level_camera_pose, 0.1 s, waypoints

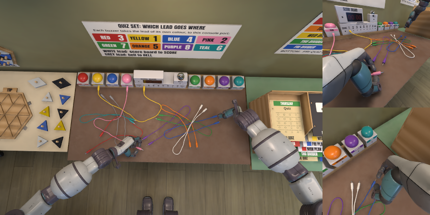R 365 1145 212, -57 82 3, 76 52 40, 10, tips 24 37 133, 26 80 136, 9 54 92. L -132 1237 13, 53 82 -21, -37 0 -93, 8, tips 25 -38 133, 26 -78 135, 9 -54 92. Base. Camera 1236, 1 98 22, 100 -1 0
R591786303443582503576552540010t500500500i500500500m500500500 L467809253553582479463500407008t500500500i500500500m500500500 B500500500

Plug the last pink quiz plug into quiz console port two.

Rt500499500m500500499 L467810253553582479464500407002t500497501i500507500
